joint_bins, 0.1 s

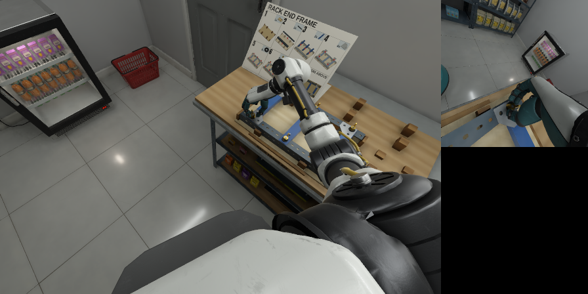R joints 22 37 80 67 -85 -58, 486 -391 102, 0 0 -100, 58 81 0, 18, tips 15 30 125, 24 62 125, 6 63 125, -10 40 66, -21 39 59. Torso joints 440. Base. Head -26 57. Camera 55 -36 709, 48 -23 -84, -44 -90 0

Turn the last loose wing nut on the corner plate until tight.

124 129 134 125 135 139 45 128 128 128 128 128 128 128 128 128 128 128 128 128 128 128 128 128 128 128 128 128
